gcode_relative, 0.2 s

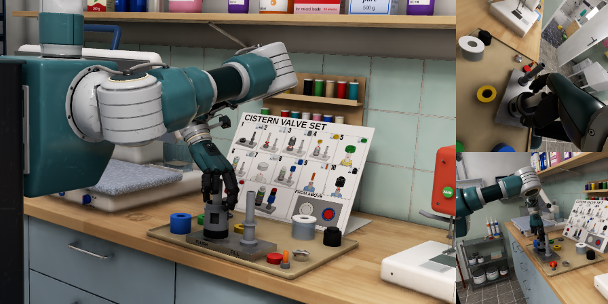R 487 -11 107, 1 1 -100, -21 -98 -1, 63, tips 15 7 124, 24 86 125, 7 86 125, -10 40 64, -21 40 58. Base. Camera -618 -881 469, 78 60 -17, 61 -79 4

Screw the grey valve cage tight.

G91 G1 X1.4 Y0.1 Z-0.2 A-0.4 B0.1 C24.4 S63.9
M100 (ring) 0.0 0.0 1.4
M100 (little) -0.6 0.1 1.2
